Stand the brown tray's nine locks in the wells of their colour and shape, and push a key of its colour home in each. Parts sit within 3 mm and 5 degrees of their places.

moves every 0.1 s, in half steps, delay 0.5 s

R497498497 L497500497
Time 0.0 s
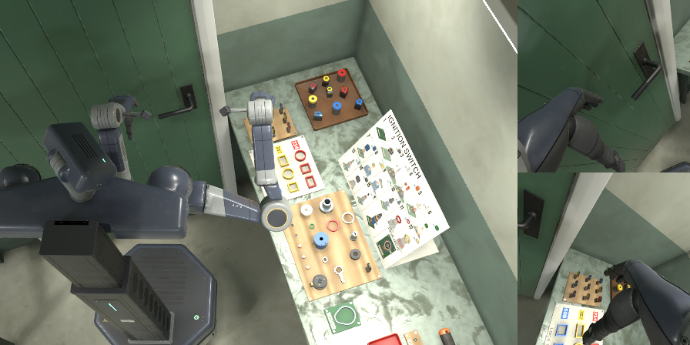C565 R493890488500600500501500600096t515488623i521606624m504606625r487607622l472604602e506890406 L395887483500600500499500400096t515512623i521394624m504394625r487393622l472396602e400896412

hold
Li501500500r500511501l500502501
Li502500500m501500500r500542494l502524507
Li502500500m502500500r502563467l506554496
Lr503550448l507561468
Lr502523457l505538455
Ll501510466
Ll500499484
Lt500499500i501502501m500501500r500499495
L498498493t500491501i501512501m500509500l501500497
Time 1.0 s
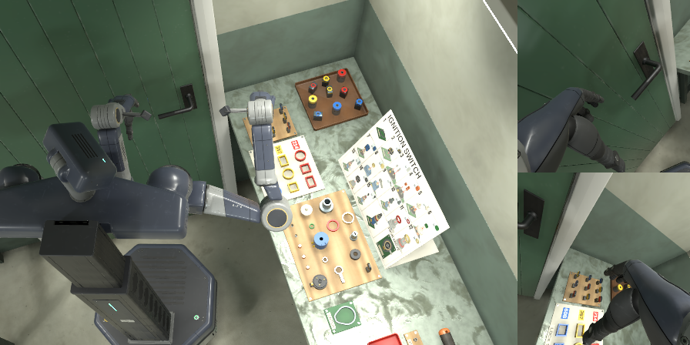C565 R493890488500600500501500600096t515488623i521606624m504606625r487607622l472604602e506890406 L395887483500600500499500400096t515512623i523395624m505394625r488438613l474424609e400896412

L499498483t500489501i500514501m500512500
L497498482t500486501i500511500m500512500
Lt500488500i500510499m500512500
L498500496t500487500i500511500m500512500
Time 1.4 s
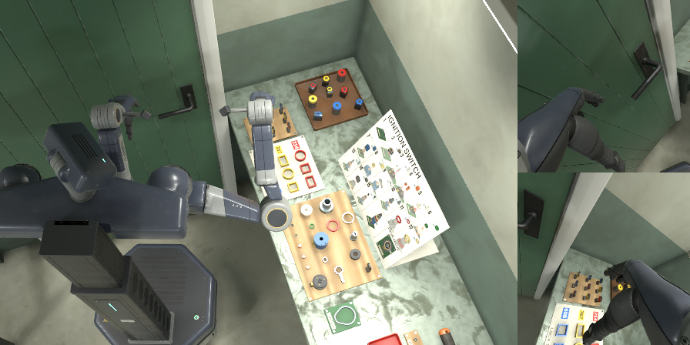C565 R493890488500600500501500600096t515488623i521606624m504606625r487607622l472604602e506890406 L395887483500600500499500400096t515512623i523394624m506394625r490461570l478461563e400896412

Lt500497500i500501500m500501500
Lt500488499i500504500m500505499r500500498l500500498
Lt500497500m500505500r500500499l500500499
L497498497t500491500i500506500m500506500
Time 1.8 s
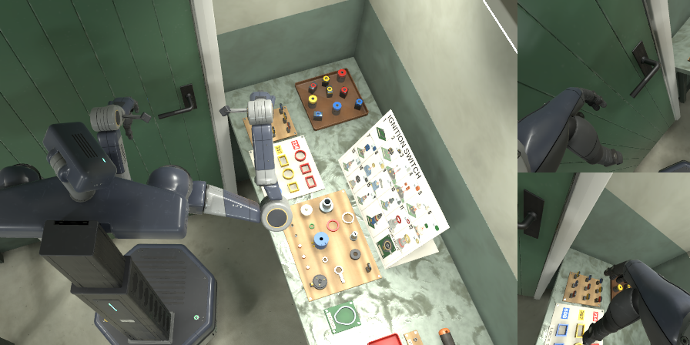C565 R493890488500600500501500600096t515488623i521606624m504606625r487607622l472604602e506890406 L395887481500600500499500400079t515501624i524408626m506405625r490460566l479461560e400896411

L495496496t501479497i499513499m500512498r500499498l500499498
Lt500502500i500500501m501501500r500500501l500500501
Li500496500
Lm500495501
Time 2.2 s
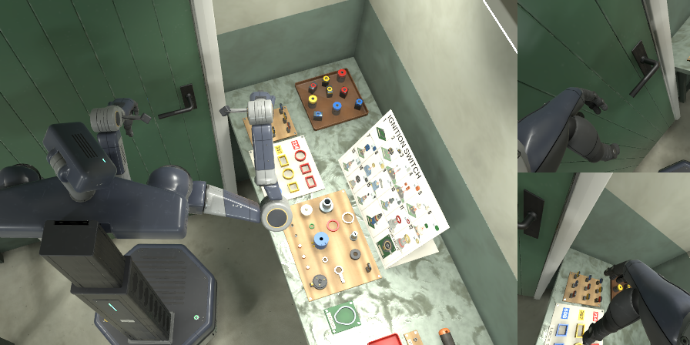C565 R493890488500600500501500600096t515488623i521606624m504606625r487607622l472604602e506890406 L395887481500600500499500400061t515490624i524415625m506413625r490460566l479461560e400897411

hold
hold
R498490499e500494500 L497492497e500494497
R498480499e500482500 L497480497e500482497
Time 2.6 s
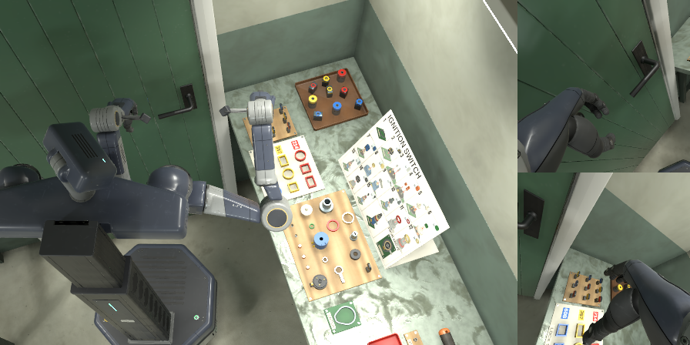C565 R493890488500600500501500600096t515488623i521606624m504606625r487607622l472604602e506890406 L395886481500600500499500400034t516474623i523426625m506424624r490460564l479461558e400896411

R497468497e500470500 L497470497e498470499
R497458497e500462500 L497460497e500462500
R497448497e502454501 L497450497e503452503
R497450497e502456501 L498450499e503454503
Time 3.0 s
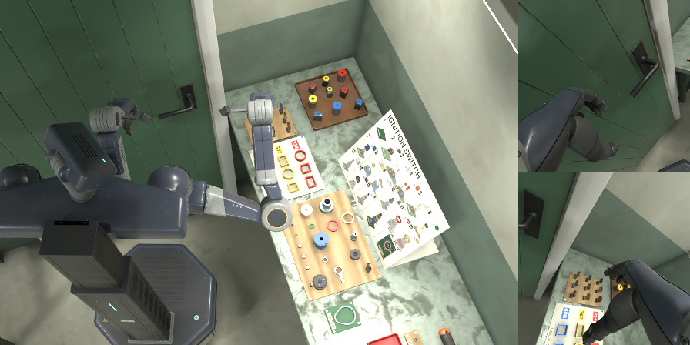C565 R493890488500600500501500600096t515488623i521606624m504606625r487607622l472604602e506890406 L395886481500600500499500400053t515487624i524419625m506420625r490460566l478461560e400896411

R498454499e500458503 L498454499e502456501
R498456499e500460500 L497458497e500458500
R497458497e500460500 L497458497e500460500
R498462496e498464499 L498462496e498464499
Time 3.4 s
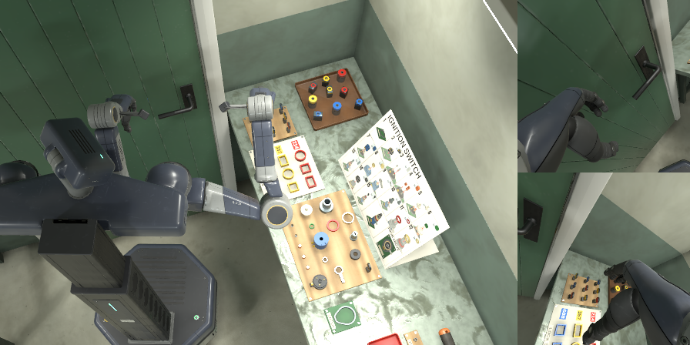C565 R493883488500600500501500600096t515488623i521606624m504606625r487607622l472604602e506883406 L395880481500600500499500400053t515487624i524419625m506419625r490460566l478461560e400890411

R498458496e498460499 L498458496e500460500
R497458497e498460499 L497460497e500460500
R497456497e500460500 L497458497e500458500
R498458499e500462500 L498458499e500460500
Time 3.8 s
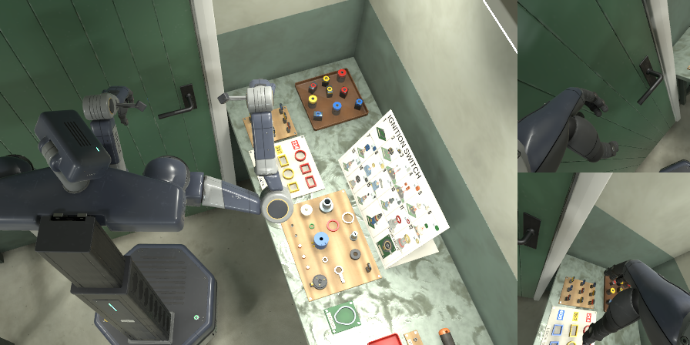C565 R493873488500600500501500600096t515488623i521606624m504606625r487607622l472604602e507873407 L395870481500600500499500400053t515487624i524419625m506419625r490460566l478461560e400880411

R498458499e500460500 L498458499e500460500
R497460497e500462500 L497460497e500460500
R497462497e498464499 L497464497e498464499
R497460497e498462499 L497462497e498462499
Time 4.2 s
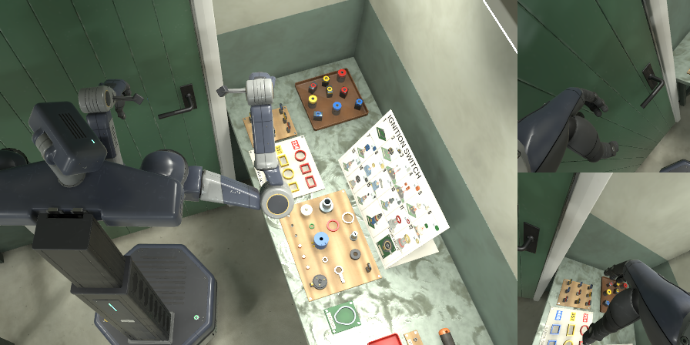C565 R493864488500600500501500600096t515488623i521606624m504606625r487607622l472604602e507864407 L395861481500600500499500400053t515487624i524419625m506419625r490460566l478461560e400871411

R497464497e498464496 L497464497e498464496
R497474497e498474496 L497474497e498474496
R497486497 L497486497e498488499
hold
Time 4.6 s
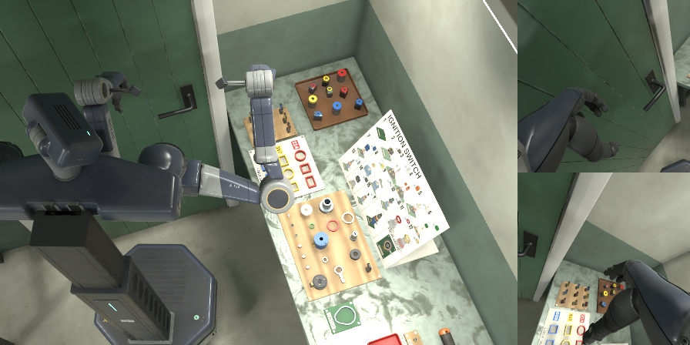C565 R493854488500600500501500600096t515488623i521606624m504606625r487607622l472604602e507853407 L395851481500600500499500400053t515487624i524419625m506419625r490460566l478461560e400860411

hold
hold
hold
hold
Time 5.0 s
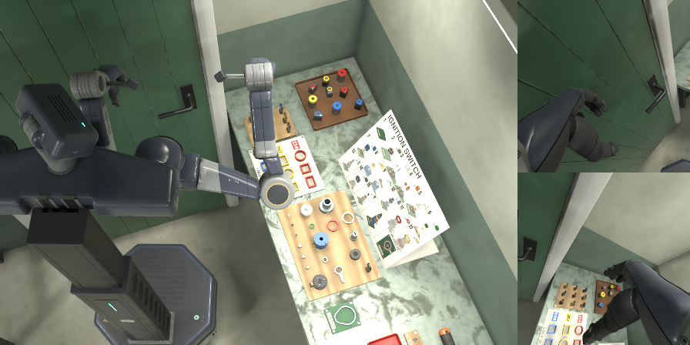C565 R493847488500600500501500600096t515488623i521606624m504606625r487607622l472604602e506847406 L395844481500600500499500400053t515487624i524419625m506419625r490460566l478461560e400854410

Le497512516
Le493524536
Le493522533
hold
hold
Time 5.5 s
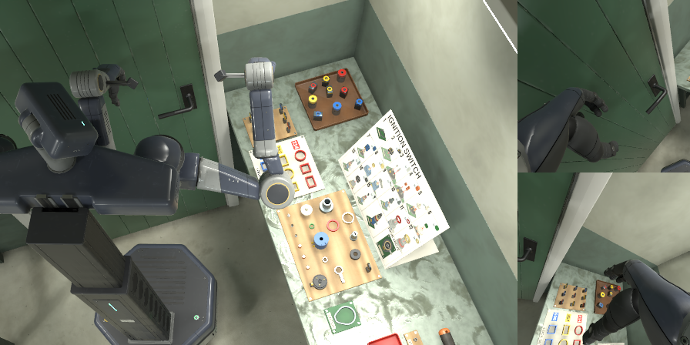C565 R493847488500600500501500600096t515488623i521606624m504606625r487607622l472604602e506847406 L395844481500600500499500400053t515487624i524419625m506419625r490460566l478461560e400854411

hold
hold
B501499496
B504497489
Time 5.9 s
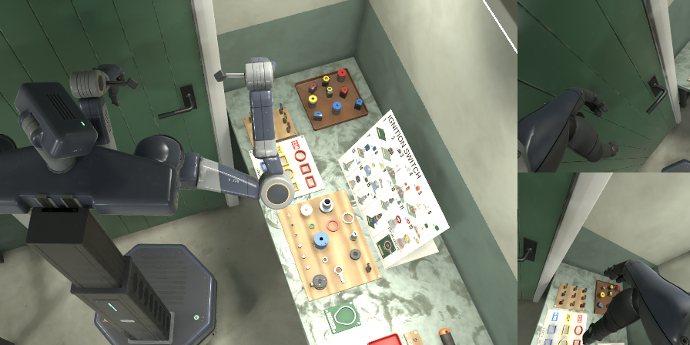C565 R493847488500600500501500600096t515488623i521606624m504606625r487607622l472604602e506847406 L395844481500600500499500400053t515487624i524419625m506419625r490460566l478461560e399858416

B507495480
B509493472
B511491465
B513489458
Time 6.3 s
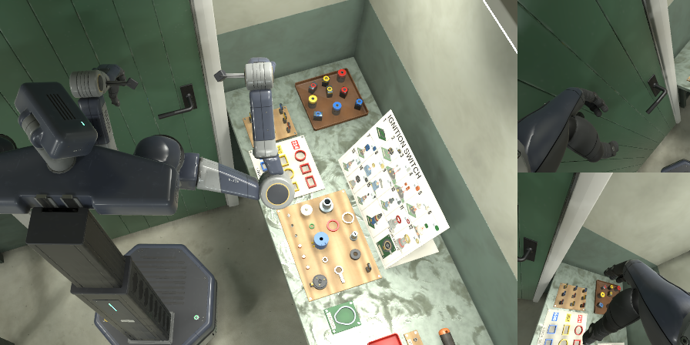C565 R493847488500600500501500600096t515488623i521606624m504606625r487607622l472604602e506847406 L395844481500600500499500400053t515487624i524419625m506419625r490460566l478461560e399858416

B515487451
B517485445
B519483439
R498498499 B520482434
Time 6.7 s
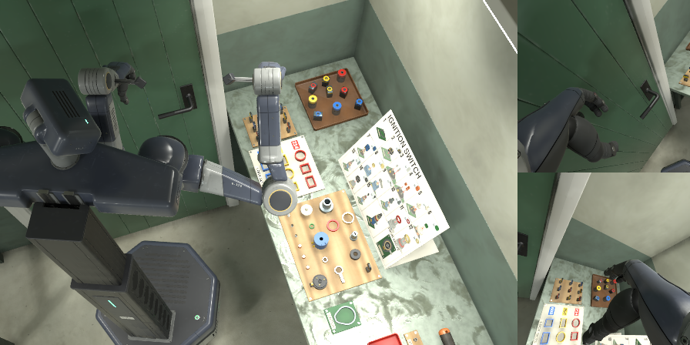C565 R502847483500600500508500600096t515488623i521606624m504606625r487607622l472604602e509847402 L403844483500600500492500400053t515487624i524419625m506419625r490460566l478461560e402858418

B521481430
B523480426
B524479423
B524478421
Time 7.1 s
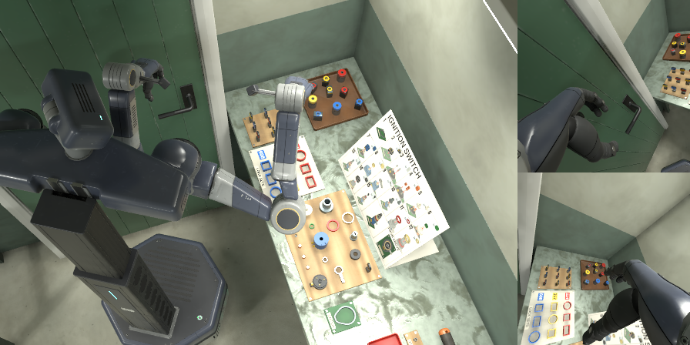C565 R520847469500600500524500597096t515488623i521606624m504606625r487607622l472604602e514847389 L423844485500600500476500403053t515487624i524419625m506419625r490460566l478461560e411858421

B524478419
B524478418
B524478419
B524478420
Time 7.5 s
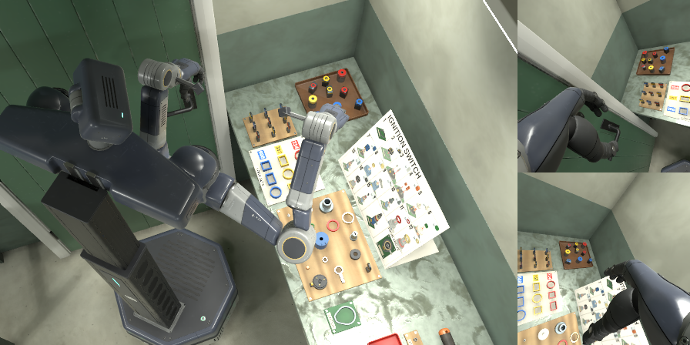C565 R543847446500600500545500590096t515488623i521606624m504606625r487607622l472604602e519847369 L451844482500600500456500410053t515487624i524419625m506419625r490460566l478461560e425858422

B524478422
B523479425
B522480428
B521482432
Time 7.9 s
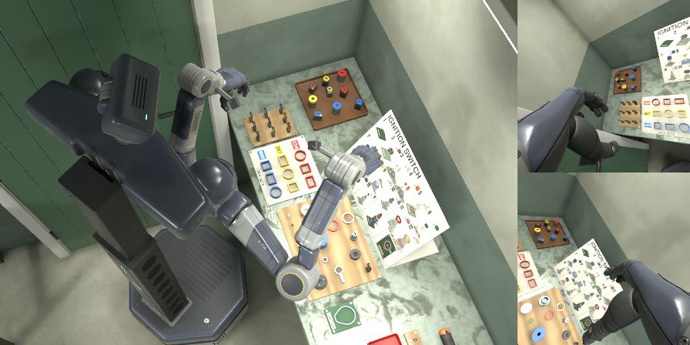C565 R561847414500600500565500576096t515488623i521606624m504606625r487607622l472604602e519847346 L482844472500600500435500424053t515487624i524419625m506419625r490460566l478461560e441858421

B520483437
B518485442
B516486448
B514488455
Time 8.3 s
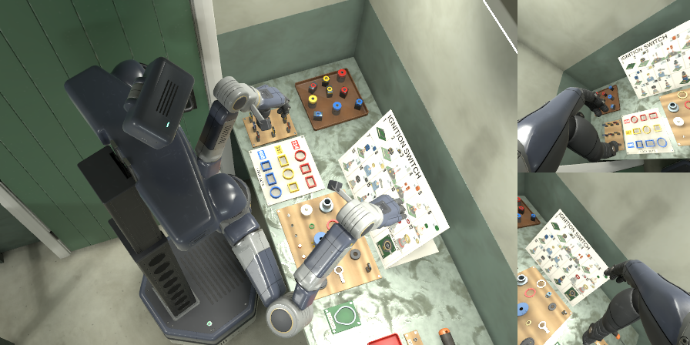C565 R571847381500600500581500558096t515488623i521606624m504606625r487607622l472604602e514847324 L507844456499600500419500442053t515487624i524419625m506419625r490460566l478461560e456858415

B512490462
B509492469
B507494477
B505496485
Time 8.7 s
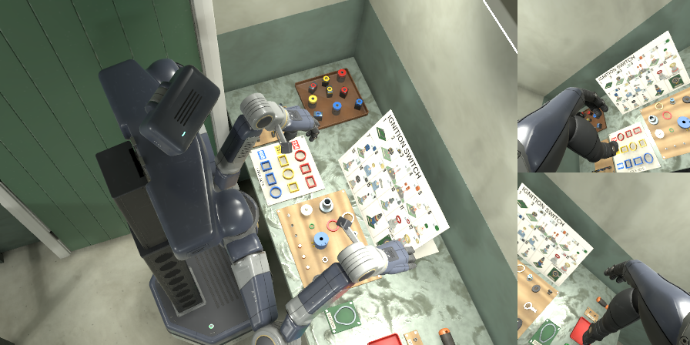C565 R573847350500600500592500540096t515488623i521606624m504606625r487607622l472604602e503847304 L526844437500600500408500460053t515487624i524419625m506419625r490460566l478461560e469858407

B503498493
hold
hold
hold
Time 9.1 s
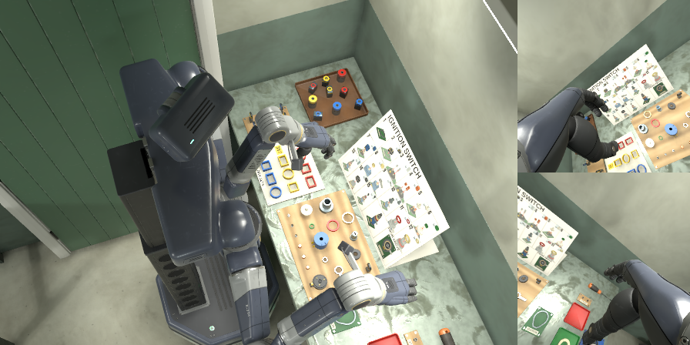C565 R572847336500600500595500531096t515488623i521606624m504606625r487607622l472604602e499847298 L533844427499600500405500469053t515487624i524419625m506419625r490460566l478461560e472858403

hold
hold
hold
L500500506
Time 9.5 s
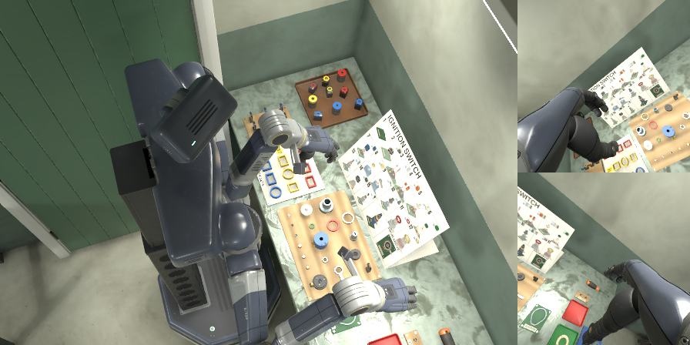C565 R571847334500600500596500530096t515488623i521606624m504606625r487607622l472604602e497847296 L534844425500600500404500470053t515487624i524419625m506419625r490460566l478461560e474858402

L508502512501498498500
L518504518504496495500e518514513
L528508526505496494500e527522521
L537512537507494495500e536524526
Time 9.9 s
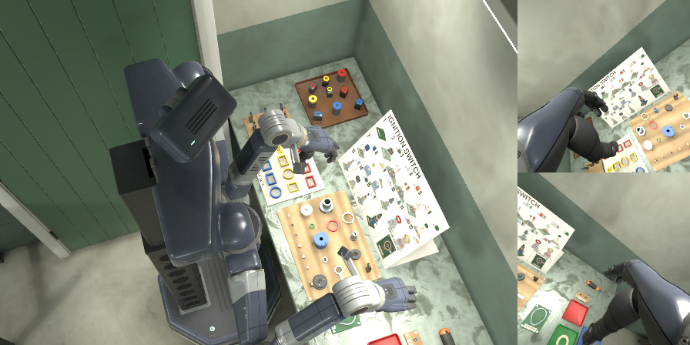C565 R571847334500600500596500530096t515488623i521606624m504606625r487607622l472604602e497847296 L534844425500600500404500470053t515487624i524419625m506419625r490460566l478461560e474858402

L545514546508494494500e542528534
L551518554509492492500e546532542
L555524565509492492500e545540552
L557530575511490493500e546544560
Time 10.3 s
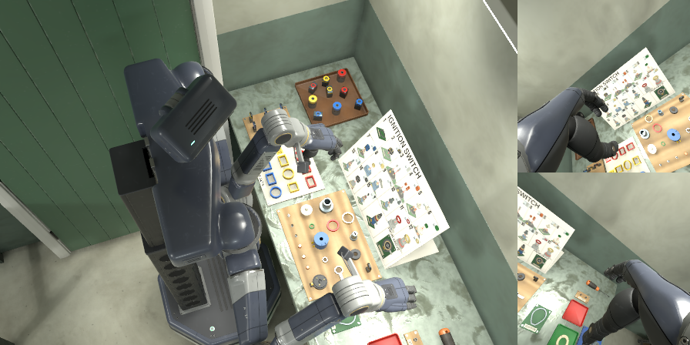C565 R571847334500600500596500530096t515488623i521606624m504606625r487607622l472604602e497847296 L538845428502600502405502469053t515487624i524419625m506419625r490460566l478461560e476859403

L556534585511490493500e542546568
L554542596511490493500e539548578
L549548605511490496500e532548583
L542554614508490499500e524546586
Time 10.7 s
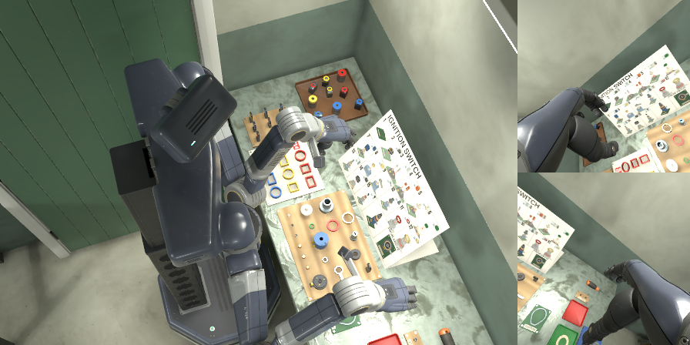C565 R571847334500600500596500530096t515488623i521606624m504606625r487607622l472604602e497847296 L549849439506599509407509464053t515487624i524419625m506419625r490460566l478461560e485865410

L532560619506488500500e514546591
L521568623504488501500e503548592
L510574627502488501500e491546590
L496576628499488502500e481542584
